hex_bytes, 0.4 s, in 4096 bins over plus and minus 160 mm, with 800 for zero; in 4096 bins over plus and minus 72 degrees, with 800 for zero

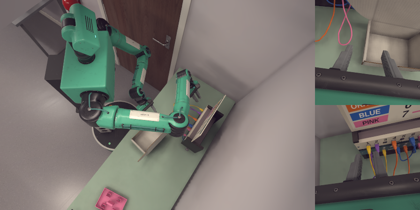R 320 1104 471, 57 70 -42, -60 1 -80, 23. L 10 1201 382, 51 71 -49, -69 0 -72, 60. Base. Camera 1396, 4 93 36, 100 -4 0

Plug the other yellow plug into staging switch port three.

7119C260380A7FE7F6735800800800800800800752800800800
